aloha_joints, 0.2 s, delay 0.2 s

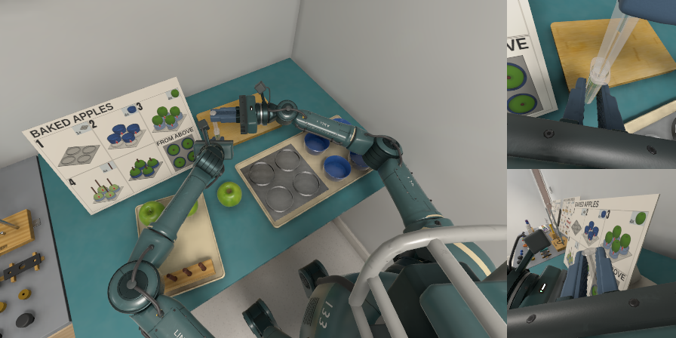R joints 81 29 -73 71 -36 23 -64, 671 -6 230, 49 87 -1, 87 -49 -1, 12. L joints 97 22 -98 79 -113 39 40, 667 -3 117, 68 -44 -59, -53 -85 2, 15. Torso joints 250. Base. Camera 195 177 774, 42 -29 -86, -54 -84 2
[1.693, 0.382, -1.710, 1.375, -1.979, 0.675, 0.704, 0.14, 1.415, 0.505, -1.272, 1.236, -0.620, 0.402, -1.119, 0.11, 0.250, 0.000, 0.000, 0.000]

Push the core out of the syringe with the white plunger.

[1.694, 0.382, -1.710, 1.378, -1.980, 0.674, 0.702, 0.00, 1.411, 0.504, -1.264, 1.236, -0.620, 0.401, -1.127, 0.26, 0.250, 0.000, 0.000, 0.000]
